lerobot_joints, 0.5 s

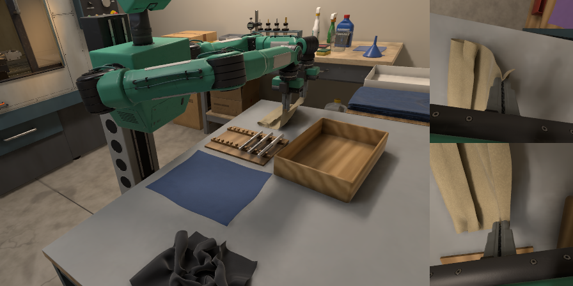R joints 99 -18 -96 64 -79 86 -2, 520 256 85, 1 -1 -100, 99 -11 1, 2. L joints 88 70 -82 105 90 -95 -62, 545 430 89, 1 0 -100, 99 -11 1, 2. Torso joints 504. Base. Camera 799 -794 514, -45 76 -48, 87 48 -6
{"right_j1.pos": 99.0, "right_j2.pos": -18.0, "right_j3.pos": -96.3, "right_j4.pos": 64.5, "right_j5.pos": -79.1, "right_j6.pos": 85.7, "right_j7.pos": -2.1, "right_grip.pos": 1, "left_j1.pos": 87.9, "left_j2.pos": 70.3, "left_j3.pos": -82.0, "left_j4.pos": 104.8, "left_j5.pos": 90.3, "left_j6.pos": -95.2, "left_j7.pos": -61.7, "left_grip.pos": 2, "t1.pos": 504.2, "forward.pos": 0.0, "left.pos": 0.0, "turn_left.pos": 0.0}

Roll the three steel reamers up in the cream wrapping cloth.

{"right_j1.pos": 101.2, "right_j2.pos": -17.9, "right_j3.pos": -94.6, "right_j4.pos": 71.6, "right_j5.pos": -77.9, "right_j6.pos": 86.1, "right_j7.pos": 4.9, "right_grip.pos": 1, "left_j1.pos": 88.6, "left_j2.pos": 76.8, "left_j3.pos": -79.8, "left_j4.pos": 113.0, "left_j5.pos": 92.8, "left_j6.pos": -97.7, "left_j7.pos": -59.8, "left_grip.pos": 0, "t1.pos": 504.2, "forward.pos": 0.0, "left.pos": 0.0, "turn_left.pos": 0.0}
